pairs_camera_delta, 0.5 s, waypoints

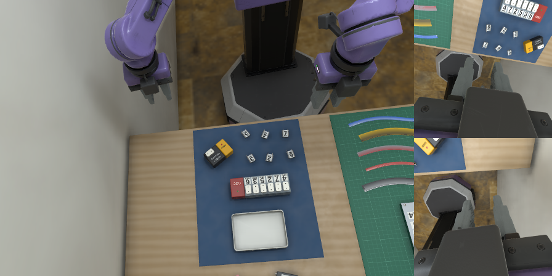R -115 -104 841, 13 40 91, -98 22 5, 32. L 241 -78 706, -1 44 90, -99 10 -6, 30. Camera 1680, -13 -40 -91

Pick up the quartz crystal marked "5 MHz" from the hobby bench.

R: position x=+185 y=+42 z=+57 rotation rx=-2.4 ry=-7.0 rz=-16.3 | L: position x=+9 y=+73 z=+70 rotation rx=-9.3 ry=-29.5 rz=+19.4
